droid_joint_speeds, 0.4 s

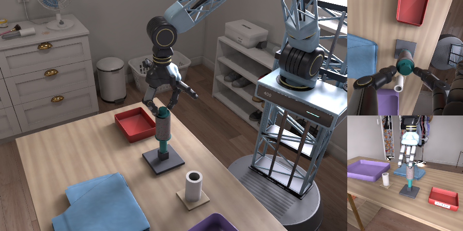R joints 4 23 -20 104 10 55 159, 645 -212 264, -1 1 -100, -99 12 1, 41, tips 0 -34 176, 30 124 157, 0 31 178, -30 125 157. Torso joints 472. Camera 1285 475 907, -58 -57 -59, -71 70 1

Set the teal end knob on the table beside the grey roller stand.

[-0.09, 0.02, -0.11, 0.00, 0.05, 0.00, 0.46, 0.82, 0.000, 0.019, 0.002, 0.000, -0.001, -0.003, 0.000, -0.014, 0.002, 0.000, 0.002, 0.000, 0.000]
